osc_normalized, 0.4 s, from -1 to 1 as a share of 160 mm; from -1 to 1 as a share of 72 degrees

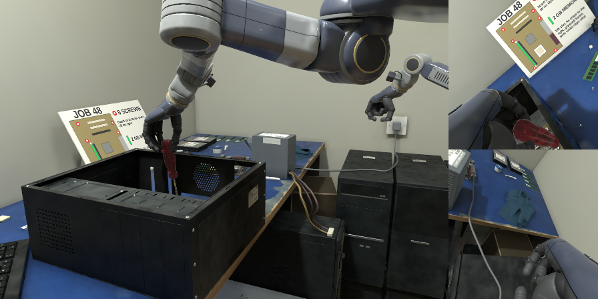R 523 -339 192, 0 0 -100, 99 17 0, 8, tips 18 31 106, 18 63 108, 7 43 74, -10 40 66, -22 39 60. L 474 462 197, 4 -3 -100, -81 -59 -1, 22, tips 14 -31 123, 24 -69 125, 5 -66 125, -13 -62 121, -28 -65 109. Base. Camera -439 681 411, 90 -38 -24, -39 -92 -2

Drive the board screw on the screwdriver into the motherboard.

[0.000, 0.000, 0.000, 0.000, 0.000, 0.000, 0.84, 0.000, 0.000, 0.000, 0.000, 0.000, 0.000, 0.000, 0.000, 0.000, 0.000, 0.000, 0.000, 0.000, 0.000, 0.000, 0.006, -0.020, 0.006, -0.066, 0.059, 0.642, 0.86, 0.009, 0.000, 0.004, 0.000, 0.000, 0.000, 0.000, 0.000, 0.000, 0.000, 0.000, 0.000, 0.000, 0.000, 0.000, 0.000, 0.000, 0.000]
